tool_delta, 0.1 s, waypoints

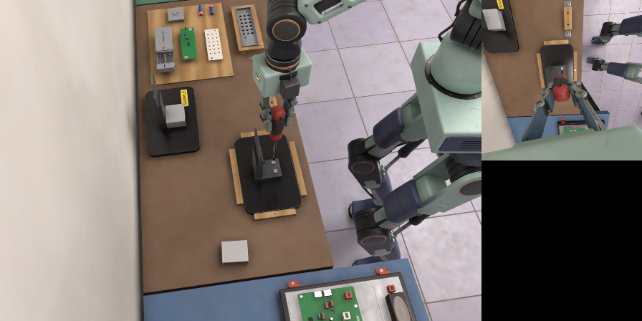R 62 795 593, 0 100 0, 94 0 34, 31. Base. Camera 1809, -2 85 52, 100 2 0

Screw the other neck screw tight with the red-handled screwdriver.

R497499499499499443469 B499500500
